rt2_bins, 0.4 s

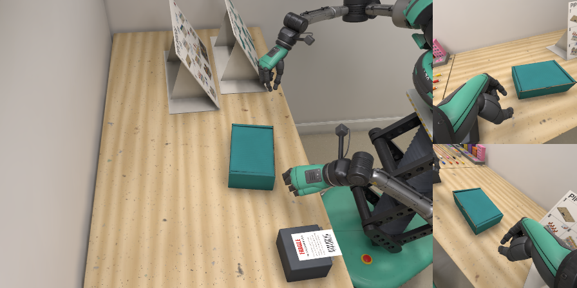R 530 -154 154, -12 22 -97, 91 41 -2, 0, tips 15 37 125, 16 56 126, 6 44 74, -10 41 66, -21 39 60. L 508 230 138, 0 -50 -86, -100 -7 4, 18, tips 15 -24 124, 15 -70 125, 6 -43 74, -10 -40 66, -21 -39 60. Base. Camera 762 906 1001, -3 -68 -73, -100 2 2

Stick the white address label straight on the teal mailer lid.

0 128 128 128 128 128 128 255 128 128 128 128 128 128 128 128 128 128 128 128 128 128 128 128 128 128 128 128 128 206 128 128 128 128 128 128 128 128 128 128 128 128 128 128 128 119 107 173
